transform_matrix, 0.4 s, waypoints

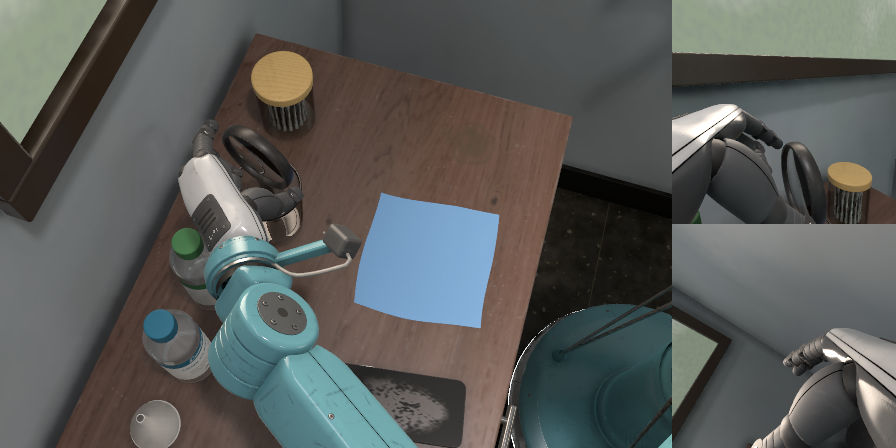R 417 -88 276, 33 94 -3, 90 -33 -28, 96, tips 15 -12 123, 21 106 124, 4 106 125. L 409 519 170, 55 -50 -66, -82 -45 -34, 63, tips 15 6 124, 16 -100 125, 6 -44 74. Camera 68 575 763, 37 -16 -91, -44 -90 -2
right matrix: 0.276 0.901 0.334 0.417 -0.065 -0.329 0.942 -0.088 0.959 -0.282 -0.032 0.276; gripper: 0.096; thumb: 0.015 -0.012 0.123; index: 0.021 0.106 0.124; middle: 0.004 0.106 0.125
left matrix: 0.131 -0.823 0.553 0.409 -0.736 -0.455 -0.502 0.519 0.664 -0.342 -0.665 0.170; gripper: 0.063; thumb: 0.015 0.006 0.124; index: 0.016 -0.100 0.125; middle: 0.006 -0.044 0.074

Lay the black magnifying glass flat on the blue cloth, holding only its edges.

left matrix: 0.131 -0.822 0.554 0.416 -0.736 -0.455 -0.501 0.512 0.664 -0.341 -0.665 0.162; gripper: 0.064; thumb: 0.015 0.007 0.124
